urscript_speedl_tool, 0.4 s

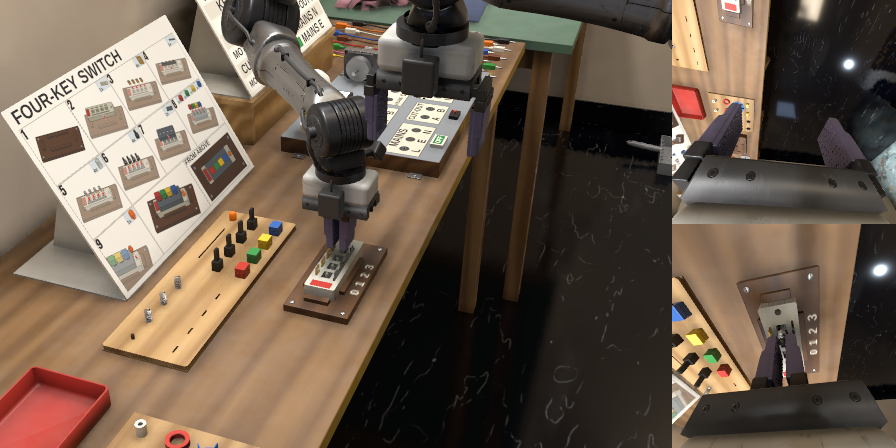R 7 664 1034, 0 100 1, 94 0 -34, 8. L 93 387 803, 0 100 0, 94 0 -34, 94. Base. Camera 1528, 0 53 85, 100 0 0

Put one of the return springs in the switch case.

speedl(in_tool([0.002, -0.001, 0.010, 0.00, 0.00, 0.00]), a=5) # right
rq_move(255) # right
speedl(in_tool([0.000, 0.000, 0.000, 0.00, 0.00, 0.00]), a=5) # left
rq_move(0) # left
set_base([0.000, 0.000, 0.000])
